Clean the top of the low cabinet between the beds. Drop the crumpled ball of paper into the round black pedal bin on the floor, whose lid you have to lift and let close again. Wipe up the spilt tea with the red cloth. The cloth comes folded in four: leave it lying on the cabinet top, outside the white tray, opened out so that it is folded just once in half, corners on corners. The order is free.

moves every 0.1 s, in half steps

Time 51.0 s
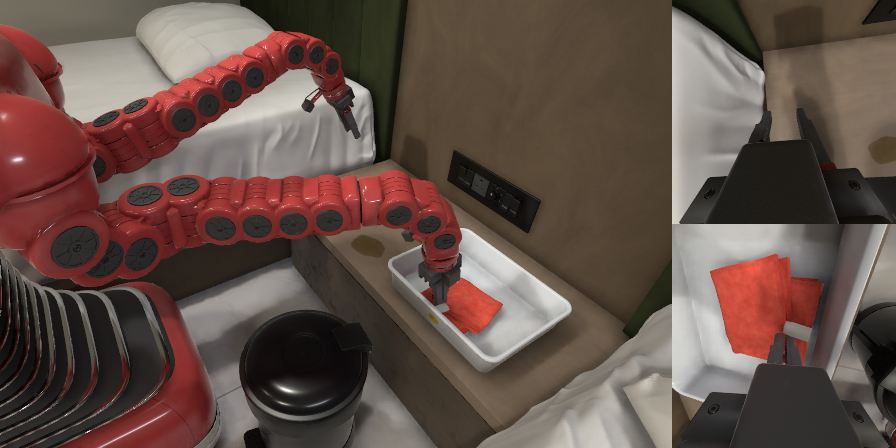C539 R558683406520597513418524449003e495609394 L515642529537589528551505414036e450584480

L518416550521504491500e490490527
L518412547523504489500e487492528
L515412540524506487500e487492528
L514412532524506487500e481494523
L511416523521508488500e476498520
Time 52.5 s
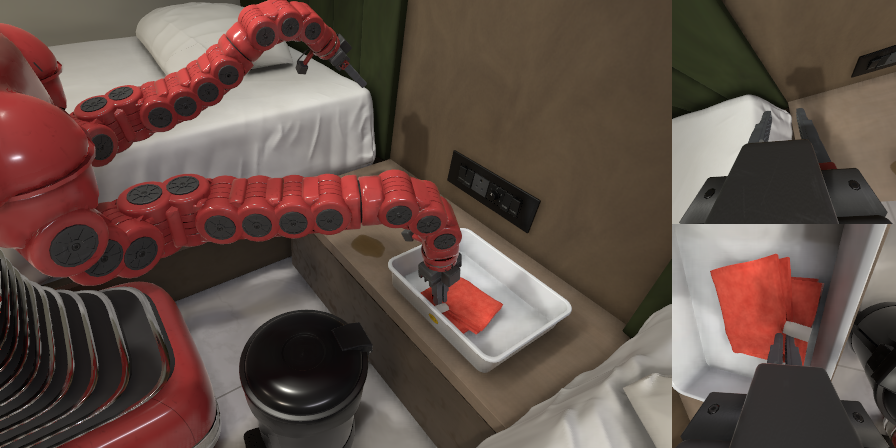C539 R558683406520597513418524449003e495608394 L518607535557568546543523413036e438583488

hold
hold
hold
L498498499
L498498499500500500500
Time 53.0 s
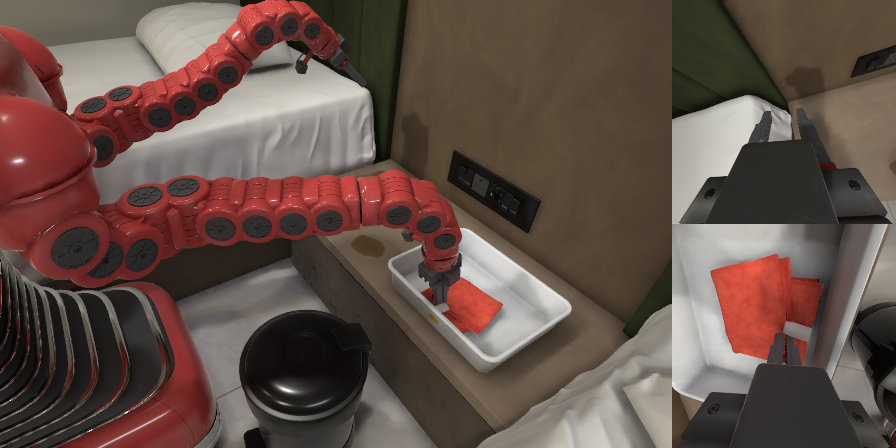C539 R558683406520597513418524449003e495609394 L517607535557568546543523412036e437583488

hold
R498490499501500498500
R498458499502502497500
R498422499503502495500
R498394499505502493500
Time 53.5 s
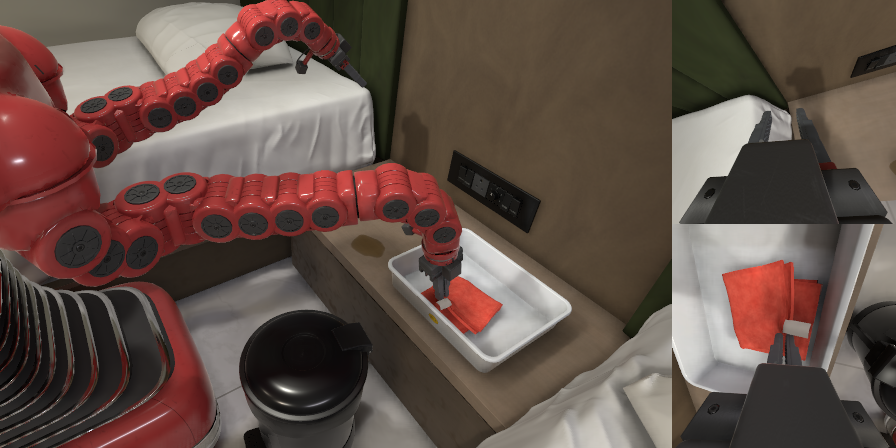C539 R558678405522597513418525449003e494607394 L518607535557568546543523412036e437583488

R499380502505500493500
R500374500503500492500
R496372499503500495500
R493366500
R488362499501500498500
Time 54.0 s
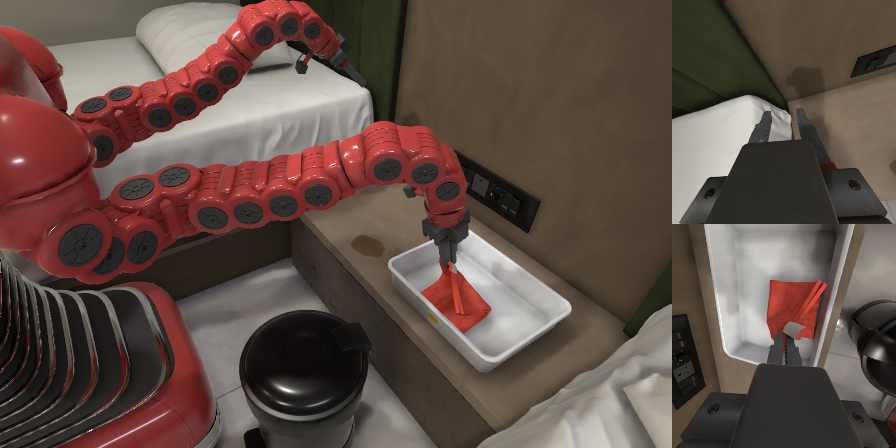C539 R557651406526595516419530450003e491596394 L518607535557568546543523412036e437583488

R486358500
R483354500501500496500
R468360504499502487500e466432520 Le503500502
R451370510496506478500
R424402520486510475500
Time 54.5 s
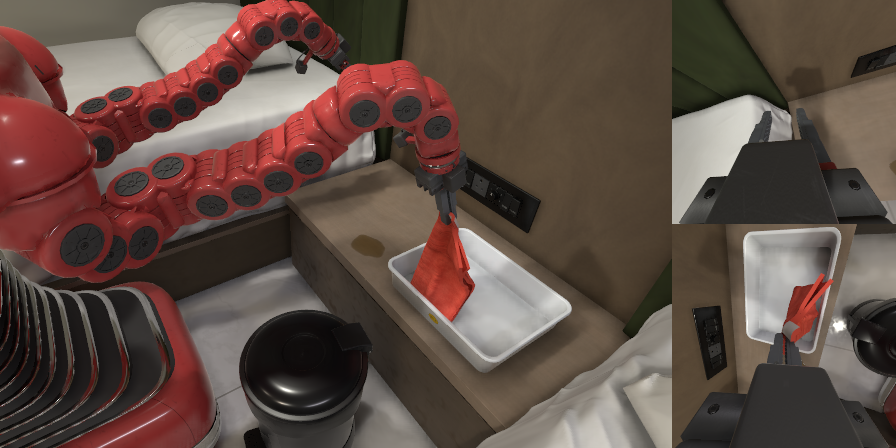C539 R552624407534593515421537451003e487582396 L517607535557568546543523412036e437583488

R403432526476512478500
R382466534462514488500 L498498499
R371488536452518495500
R368506544449518503500
R371520550451518507500 L500498500
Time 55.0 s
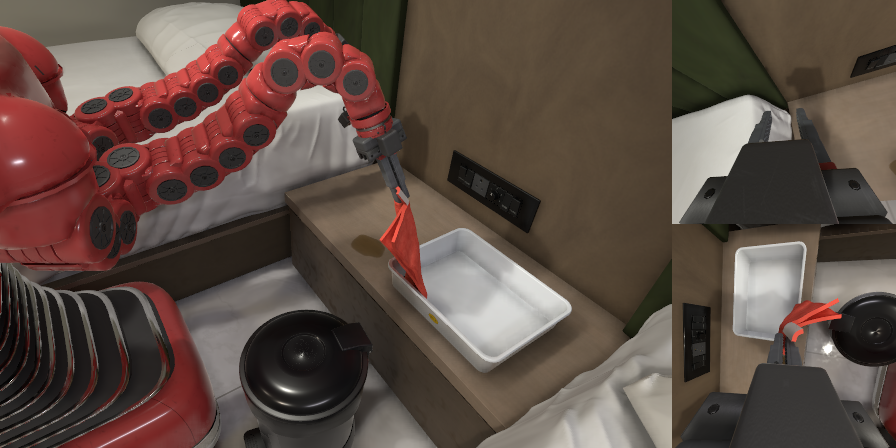C539 R528620414540591487418529450003e462582418 L517607535557568545543523412036e437584488

R381536560460514511500
R392554568471512514500
R409570575484506518500
R423582580496504519500
R434590583507500525500
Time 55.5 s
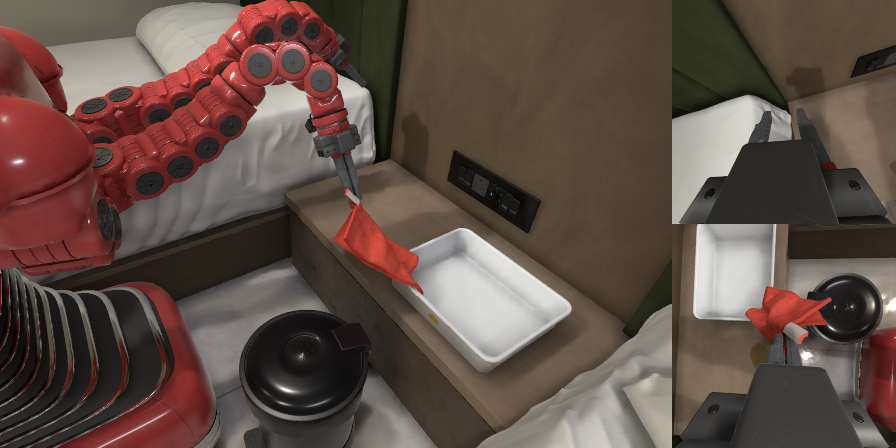C539 R509633428529591471413512451003e446587434 L518607535557568546543523412036e437583488

R440596580514498529500
R452600571524496539500 L498496499
R464608560531494546500
R480610545529496538500
R496612534521496525500
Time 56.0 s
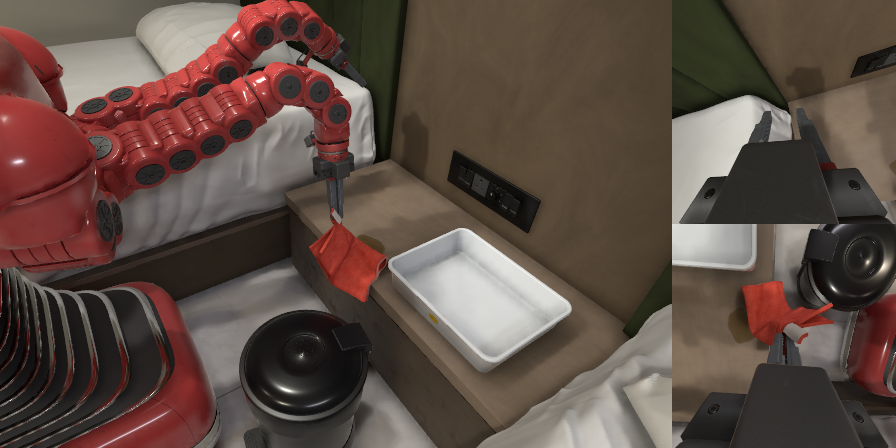C539 R501654441506599485414497450003e451586433 L518607535557568546543523412036e437584488

R505612521
R512614514508500503500
R517614510507500497500e513610495 Le500500503
R517610510507500493500e505624493 Le500500503
R517582507e500606493 Le502498501
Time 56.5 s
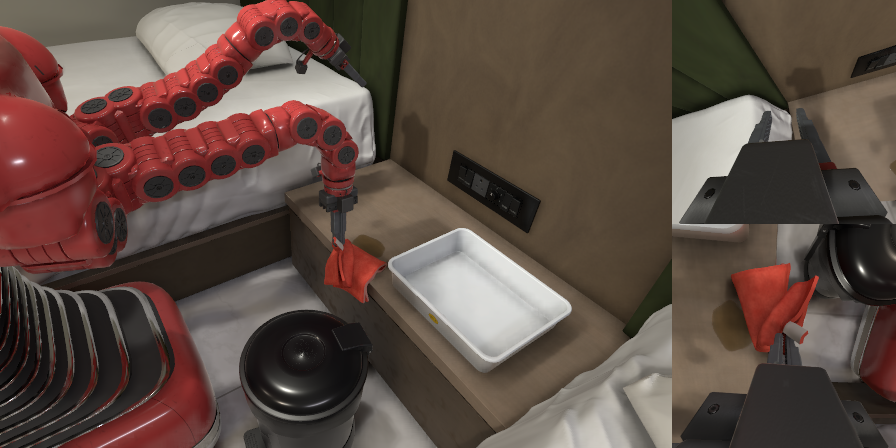C539 R503677444504599489413498450003e456599431 L517607535557568546543523412036e437584488

R511552505e500566493 Le502496501
hold
hold
hold
hold
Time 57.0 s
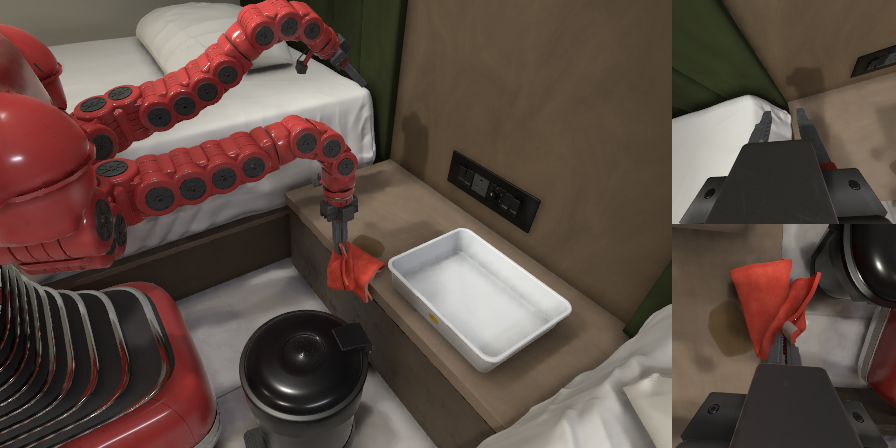C539 R504681445505599491414500449003e456607430 L518607535557568545543523412036e437583488

hold
hold
hold
R498498499
hold
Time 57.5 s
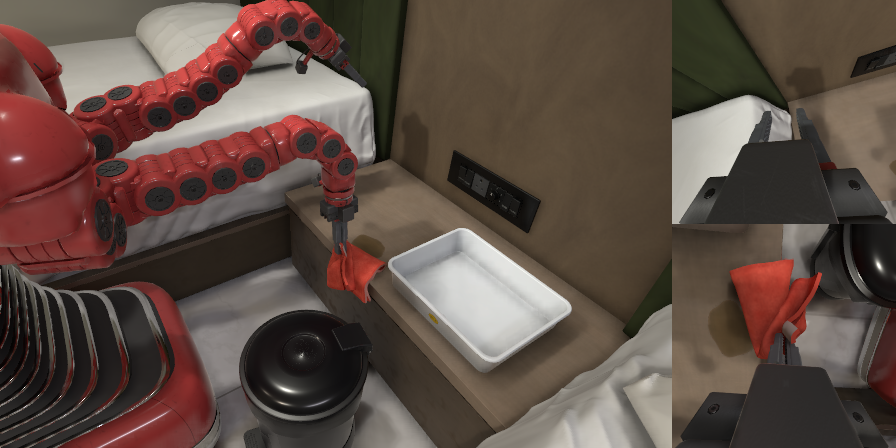C539 R504681445505599490414500449003e456607430 L517607535557568545543523412036e437583488

hold
R502486497502502501500e506520492 Le500500503
R500472497503500500500e508536481
R496460495e510532480
R494456498500498500500e508516486
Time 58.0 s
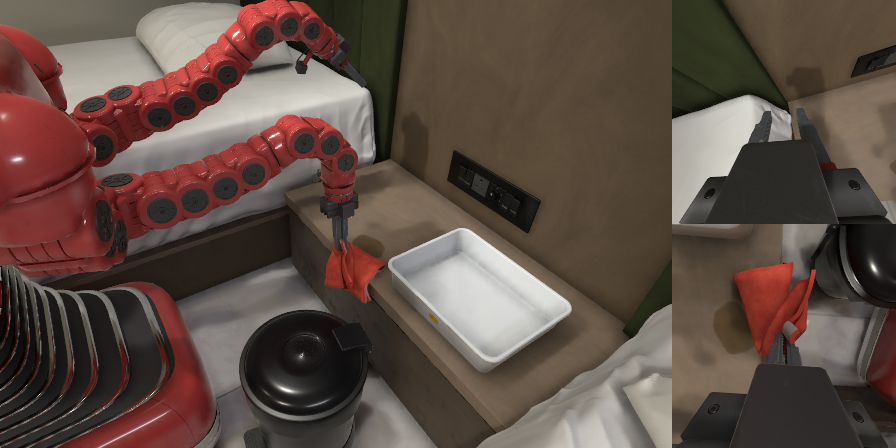C539 R504677444506599492414501449003e456611428 L517607535557568545543523412036e437583488

R493452500
R492448497
R493422495
R490394493
R487376493498500499500
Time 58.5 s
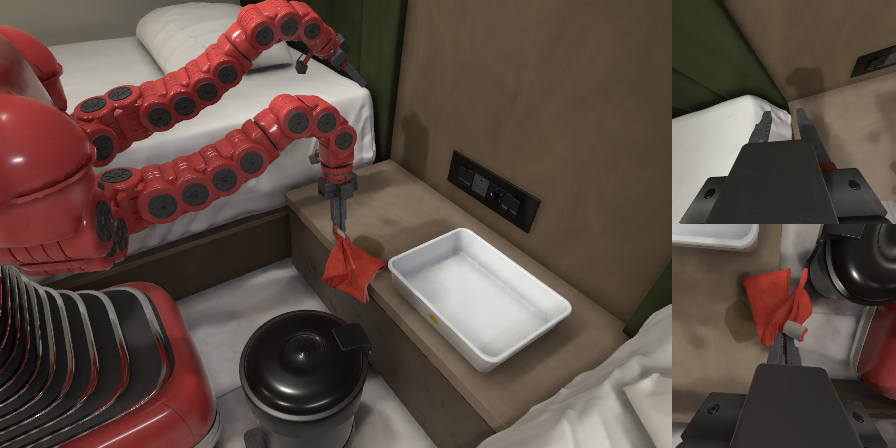C539 R503663444506599492414501449003e456604428 L517607535557568546543523412036e437583488

R489366492494500491500
R489364492486502475500
R487364491477506459500
R486364492477506449500
R485364490480506449500
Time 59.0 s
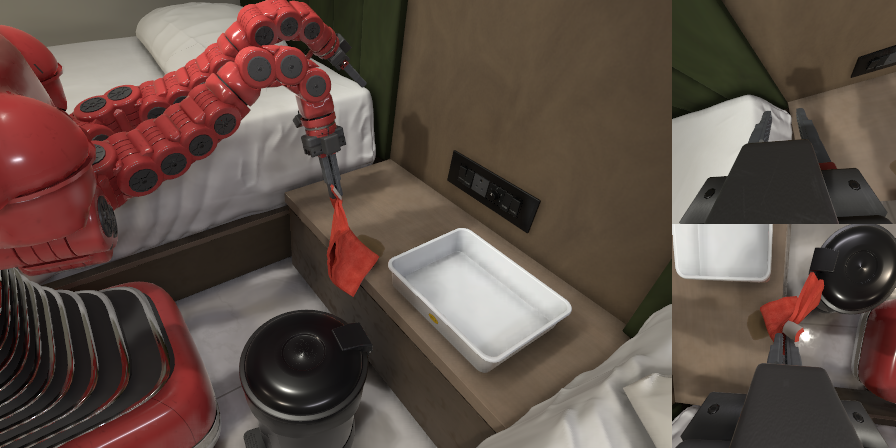C539 R500636442526595482414514450003e442587436 L517607535557568545543523412036e437583488

R485366490488502452500
R487374491494502457500
R490410493498500469500
hold
hold
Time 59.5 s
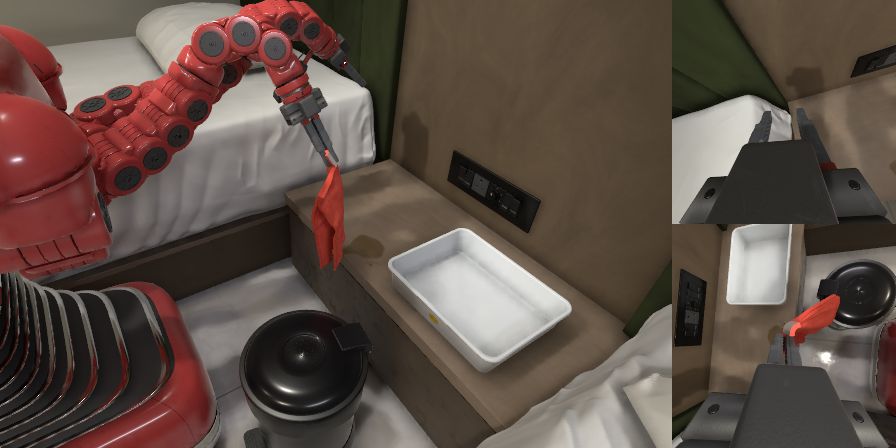C539 R498617441546586479419531450003e428583439 L517607535557568545543523412036e437583488

R500494500
hold
hold
hold
hold
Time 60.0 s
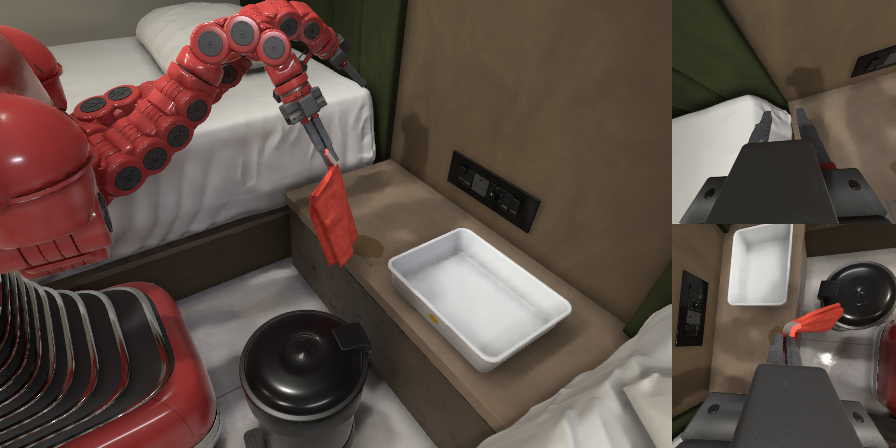C539 R498617441547586479419532450003e428583440 L517607535557568546543523412036e437583488

R501498498
hold
hold
hold
hold
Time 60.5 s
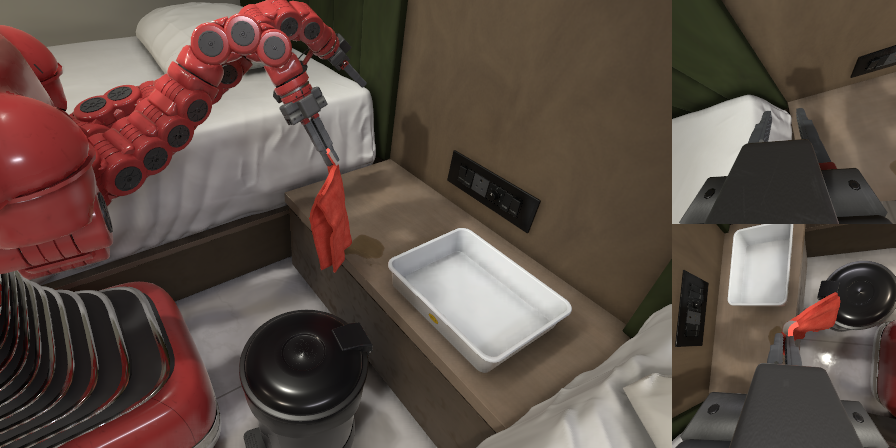C539 R499617441547586479419532450003e428583440 L517607535557568545543523412036e437583488

hold
hold
hold
hold
hold
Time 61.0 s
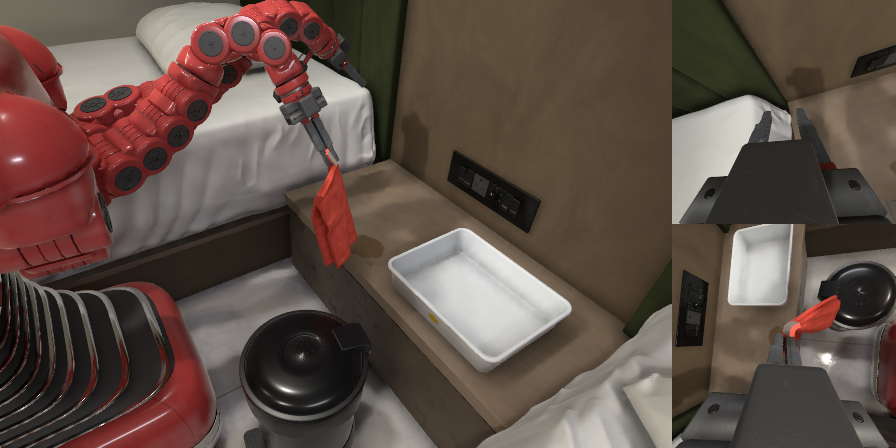C539 R499617441547586479419532450003e428583440 L517607535557568545543523412036e437583488

hold
hold
hold
hold
hold
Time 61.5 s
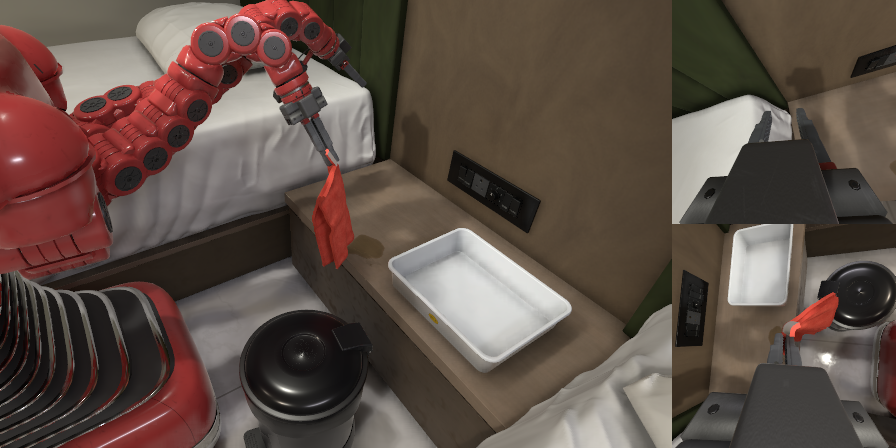C539 R499617441547586479419532450003e428583440 L517607535557568545543523412036e437583488

hold
hold
hold
hold
hold
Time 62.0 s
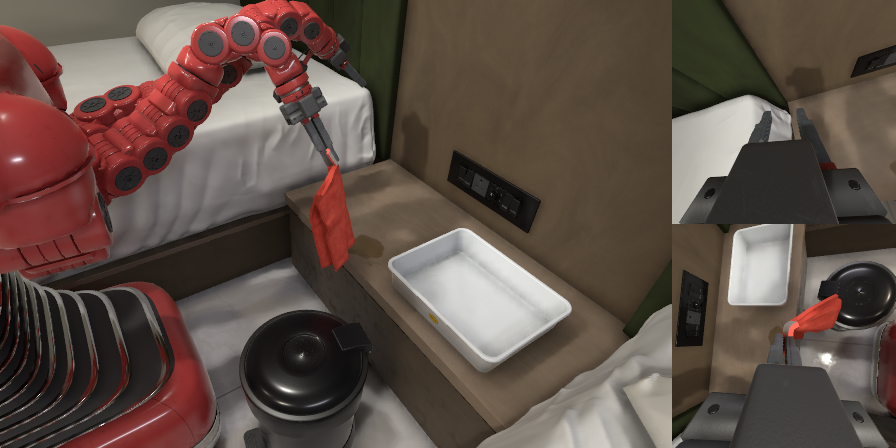C539 R499617441547586479419532450003e428583440 L517607535557568545543523412036e437583488

hold
hold
hold
hold
hold
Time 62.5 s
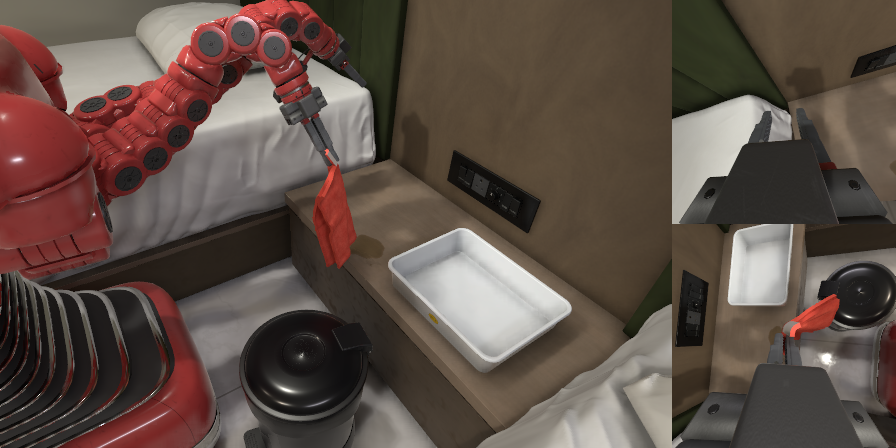C539 R499617441547586479419532450003e428583440 L517607535557568545543523412036e437583488

hold
hold
hold
hold
hold
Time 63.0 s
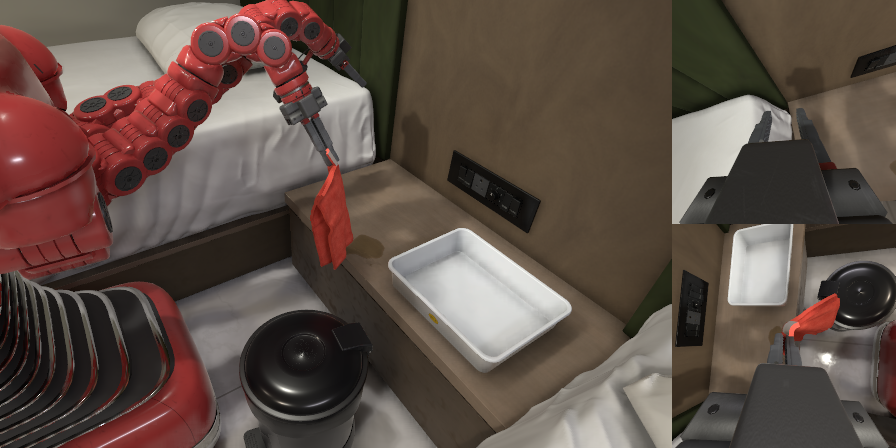C539 R499617441547586479419532450003e428583440 L517607535557568545543523412036e437583488

hold
hold
hold
hold
hold
